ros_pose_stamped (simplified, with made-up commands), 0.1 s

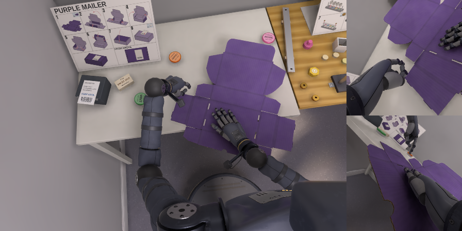R 396 23 775, 32 12 -94, 88 33 34, 29, tips 55 104 74, 26 143 97, 4 154 101, -17 144 98, -40 124 84. L 561 205 869, -5 4 -100, -72 70 7, 0, tips 33 -78 95, 29 -110 121, 5 -41 64, -10 -38 59, -22 -37 55. Base. Camera 137 198 1772, 35 4 -94, -11 -99 -8
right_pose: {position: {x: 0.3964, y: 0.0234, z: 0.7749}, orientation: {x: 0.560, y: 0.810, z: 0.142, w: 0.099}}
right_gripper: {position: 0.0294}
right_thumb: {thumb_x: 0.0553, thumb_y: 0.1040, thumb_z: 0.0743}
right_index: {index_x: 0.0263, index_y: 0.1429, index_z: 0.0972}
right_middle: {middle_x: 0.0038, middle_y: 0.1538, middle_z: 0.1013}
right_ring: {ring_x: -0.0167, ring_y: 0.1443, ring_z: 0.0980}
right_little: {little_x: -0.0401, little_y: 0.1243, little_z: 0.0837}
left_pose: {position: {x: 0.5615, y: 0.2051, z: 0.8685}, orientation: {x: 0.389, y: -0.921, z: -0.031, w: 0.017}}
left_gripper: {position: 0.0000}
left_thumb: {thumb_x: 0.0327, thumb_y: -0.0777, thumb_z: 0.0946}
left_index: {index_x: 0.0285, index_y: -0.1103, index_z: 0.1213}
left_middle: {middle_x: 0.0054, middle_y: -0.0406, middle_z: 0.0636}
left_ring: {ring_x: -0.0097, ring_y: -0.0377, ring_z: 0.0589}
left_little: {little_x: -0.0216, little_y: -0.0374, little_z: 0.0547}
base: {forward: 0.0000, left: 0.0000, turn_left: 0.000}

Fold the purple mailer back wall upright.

right_pose: {position: {x: 0.3927, y: 0.0231, z: 0.7623}, orientation: {x: 0.558, y: 0.818, z: 0.114, w: 0.080}}
right_gripper: {position: 0.0144}
right_thumb: {thumb_x: 0.0560, thumb_y: 0.1037, thumb_z: 0.0744}
right_index: {index_x: 0.0275, index_y: 0.1368, index_z: 0.1034}
right_middle: {middle_x: 0.0085, middle_y: 0.1428, middle_z: 0.1123}
right_ring: {ring_x: -0.0187, ring_y: 0.1393, ring_z: 0.1030}
right_little: {little_x: -0.0405, little_y: 0.1242, little_z: 0.0843}
left_pose: {position: {x: 0.5591, y: 0.2037, z: 0.8655}, orientation: {x: 0.408, y: -0.911, z: -0.056, w: 0.025}}
left_thumb: {thumb_x: 0.0332, thumb_y: -0.0783, thumb_z: 0.0939}
left_index: {index_x: 0.0286, index_y: -0.1112, index_z: 0.1208}
left_middle: {middle_x: 0.0054, middle_y: -0.0406, middle_z: 0.0635}
left_ring: {ring_x: -0.0097, ring_y: -0.0379, ring_z: 0.0585}
left_little: {little_x: -0.0221, little_y: -0.0374, little_z: 0.0554}
